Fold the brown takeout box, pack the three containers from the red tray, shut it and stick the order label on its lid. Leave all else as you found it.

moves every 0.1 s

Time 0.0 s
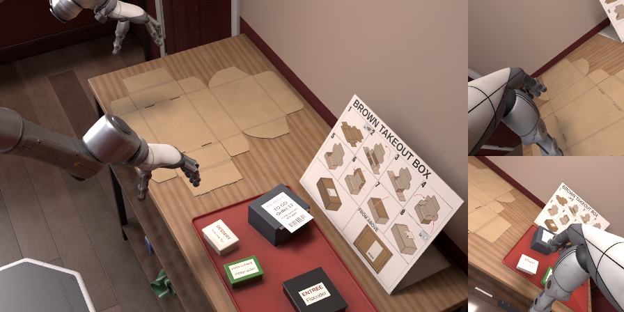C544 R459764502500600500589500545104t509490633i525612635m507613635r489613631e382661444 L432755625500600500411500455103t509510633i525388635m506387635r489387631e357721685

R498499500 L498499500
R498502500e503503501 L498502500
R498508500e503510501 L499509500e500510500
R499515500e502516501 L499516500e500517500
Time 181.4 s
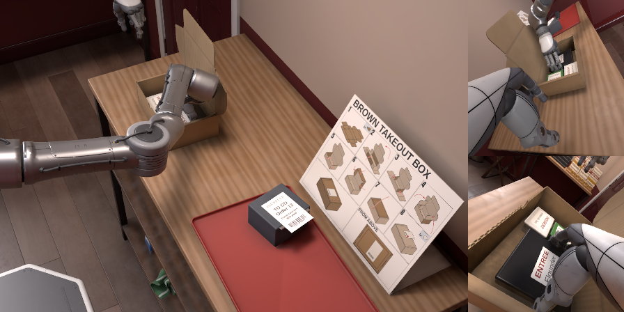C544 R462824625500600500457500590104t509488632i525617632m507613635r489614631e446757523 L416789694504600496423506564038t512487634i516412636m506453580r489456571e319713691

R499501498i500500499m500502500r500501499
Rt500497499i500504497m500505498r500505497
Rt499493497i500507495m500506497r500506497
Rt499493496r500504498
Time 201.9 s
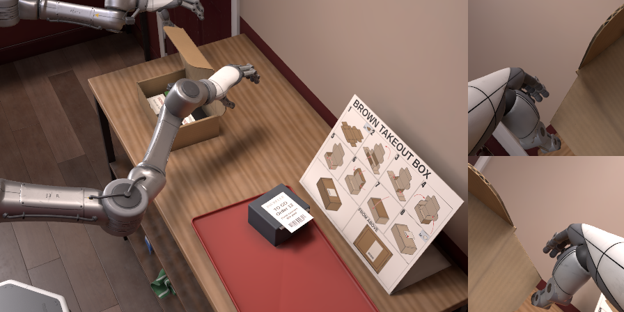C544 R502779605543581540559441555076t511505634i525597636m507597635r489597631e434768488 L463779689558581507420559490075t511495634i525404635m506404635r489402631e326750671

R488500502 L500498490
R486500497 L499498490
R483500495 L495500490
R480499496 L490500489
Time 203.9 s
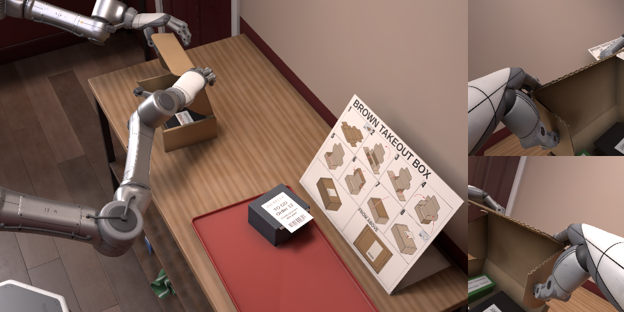C544 R471784613513578561561445557058t513518634i525592635m506592635r489592631e430780483 L454783662555579471417554490064t512488634i525409635m506406635r489407631e317747674

R480516487t500511498i500490499m500492499r500492500e493517489 L477509488t501487499i500508500m500506500
R482518487t499505499m500494500r500491500e491518489 L478511489t500492499m500506500r500503500
R484520488t499500500i500493500m500497500e490518490 L479513490t499505500i500499500m500502500
R486521490t498496500i500495500m500500501e491517492 L481515492t499509500i500496500
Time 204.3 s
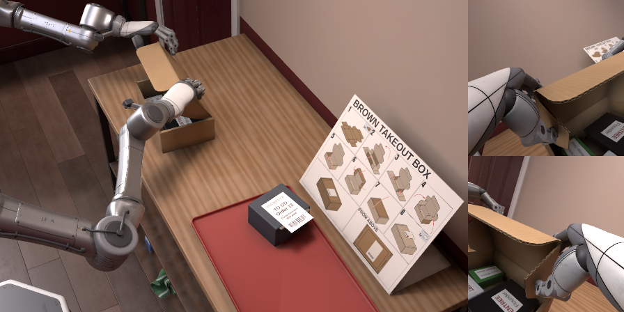C544 R463790608513578561561445557048t514523633i525589635m506585635r489583631e427787478 L445788658555579471417555490051t513481633i525415635m506413635r489410631e308755675

R491515493t498496500 L482519493t498509500
Ri499498500m500501500 L485519494t499505500
Rt499498501 L491512496
Rt500500501i499497501m500499500r499499500 L496504497
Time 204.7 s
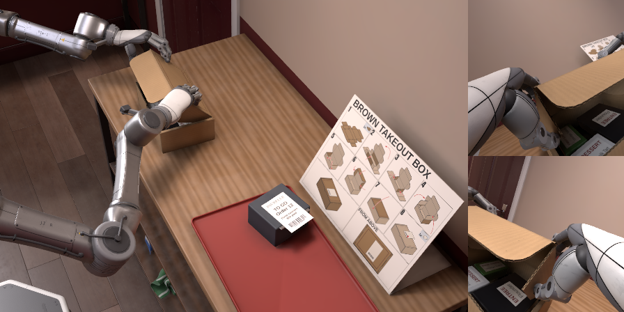C544 R461795607513578561561446557052t513518634i525587635m506585635r489582631e425790476 L439794656555578471417555490064t512490634i525409635m506411635r489411631e303762674

Rt499497500i500500501m500503500r499507500 Lt500498500i500501500r500501500
Ri500501500 Lt501491500i500505500m500502500r500505500
Rr500506500 Lt501485500i499508500m500504500
R499499499m500499500r501500500 Lt501484499i499509500m500505500
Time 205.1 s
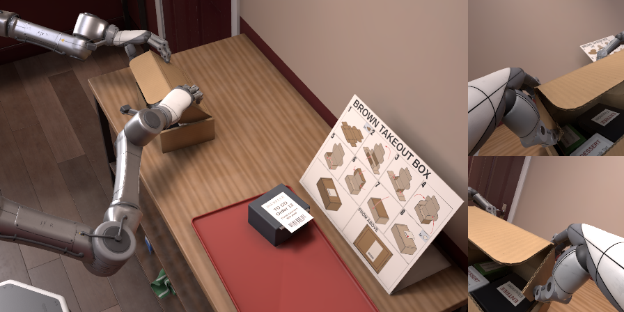C544 R461795607513579560561446557057t513514634i525587635m507588635r488589631e425790476 L439794656555578471417555490055t513482634i525411635m506412635r489415631e302763674

Rt500498500i500502500m500501500r500501500 Lt500490499i499507500m500504500
Rm500501500r500501500 Lt500495499i500507499m500505499r500504500
Rt500499500i500501500 Lt499500500i500505500m500503500
Rt500499500 Lt499502500i500504500
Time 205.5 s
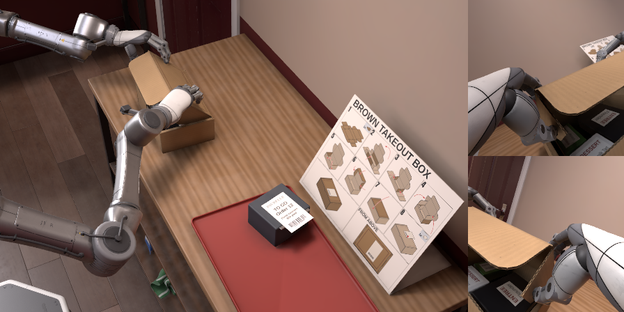C544 R461795607513579560561446557061t512512634i525589635m507589635r489589631e425790476 L439795656555578471417555490049t514479634i525413635m506414635r489419631e302763674

R503492493494503502500t499496500i500504500m500504500r500504500 Lt499503500i500503500
R507484485485508504500t499492500i500507500m500507500r500507500 Li500502500m500501500
R503473482478511504500t498488500i500510500m500510500r500510500 Lt499502500
R493466485476511505500t499492500m500508500r500508500 Lt499502500i500501500
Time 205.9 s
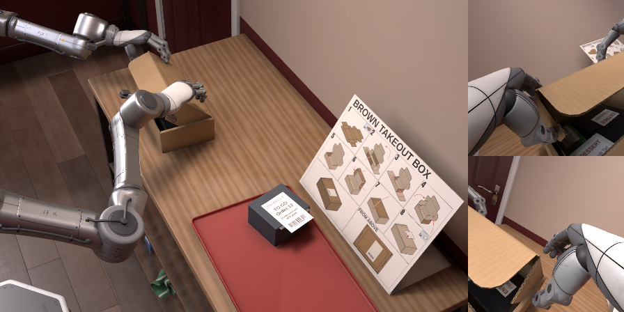C544 R463788601514590541570461560079t511502634i525597635m507597635r488598631e432778478 L439795656555578471417555490051t513481634i525413635m506414635r489419631e302762674

R486462489476511505500t500497500i500504500
R483462493475511505500t500501500e512442538 Lt499502500
R483471504478512508500e505447547
R484481517482514512500e496459557
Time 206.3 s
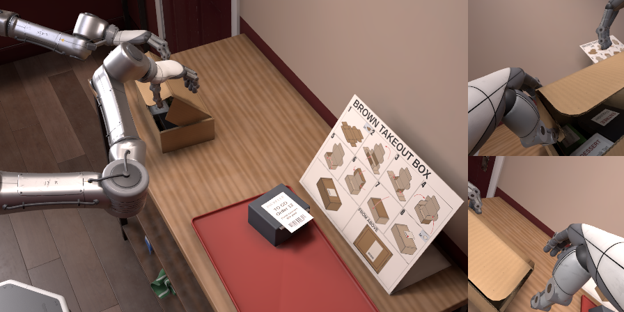C544 R456776600508599510582487555082t511502634i525600635m507600635r488601631e437756491 L438795656555578471417555490053t513483634i525412635m507414635r489419631e302762674

R484494531486516515500
R484500540489517516500
R482507545492513512500
R480511547496508506500i500499500m500499500r500499500
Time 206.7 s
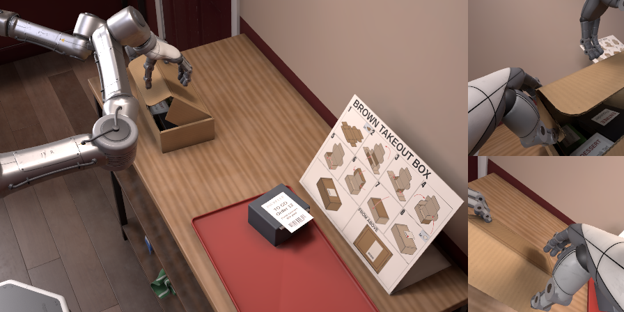C544 R450776614490599496592511539082t511502634i525600635m507600635r488601631e430747518 L439795656555578471417555490054t513483634i525412635m507414635r489419631e302762674

R484513534501503496500t501503500i500496500m500496500r500496500 Lt500501500
R490512513506501485500t501507500i500495500m500494500r500495500
R495511499509500480500t502510500i500495500m500495500r500495500
R496509495509500481500t501504500i500495500m500495500r500495500e505516487 Lm500501500
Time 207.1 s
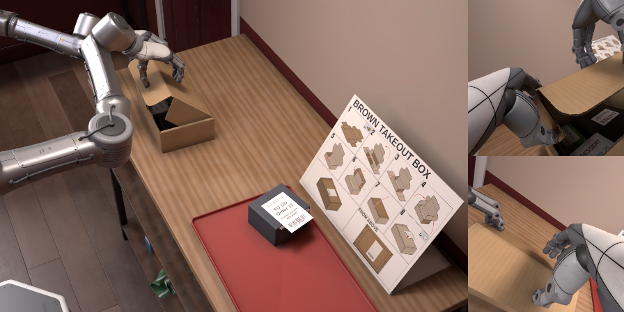C544 R446782622508600503593492536069t512509634i525594635m507594635r489595631e426750524 L439795656555578471417554490054t513484634i525413635m506414635r489419631e303762674

R496508497507499485500t501504500i500495500m500495500r500495500e503512491
R497507498506499487500t501504500i500495500m500495500r500495500e502509494 Li500501500
R498507498505500488500i500495500m500495500r500495500
R498506498505500488500t501504500i500495500m500495500r500495500 L500499498
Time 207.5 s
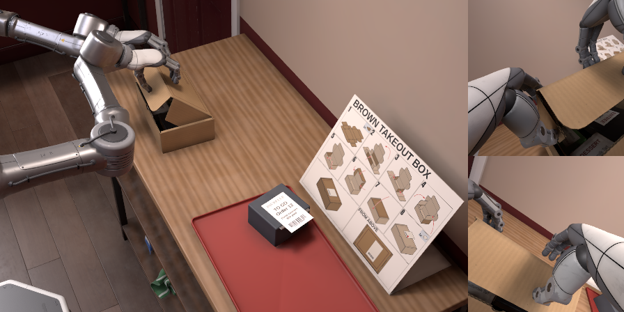C544 R446784622526596510590472535060t512512634i525588635m506588635r489589631e427754521 L438795656555578471417554490055t513484634i525413635m507414636r489419631e302762674

R498507498505500486500t501504500i500495500m500495500r500495500
R498509497506500484500t501504500i500495500m500495500r500495500
R498511497508500482500t501504500i500495500m500495500r500495500
R497512497509500480500t501504500i500496500m500495500r500495500 Lt500501500i500499500m500497500r499492500
